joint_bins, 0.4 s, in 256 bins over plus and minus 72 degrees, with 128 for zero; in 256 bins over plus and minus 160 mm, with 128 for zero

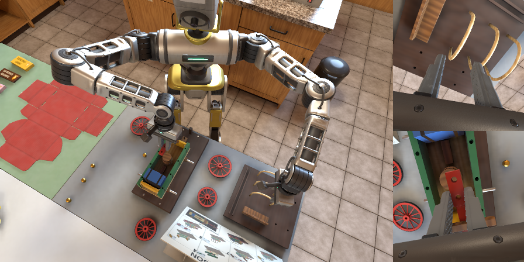R joints 120 34 -114 120 -84 76 107, 394 -123 205, 19 -9 -98, -43 -90 0, 17. L joints 98 38 -108 65 -78 81 -76, 560 283 144, -1 0 -100, -98 20 1, 36. Torso joints 383. Base. Camera 735 -22 953, -48 2 -88, 1 100 2

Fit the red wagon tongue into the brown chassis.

128 128 128 128 128 128 128 19 128 128 128 128 128 128 128 83 128 128 128 109
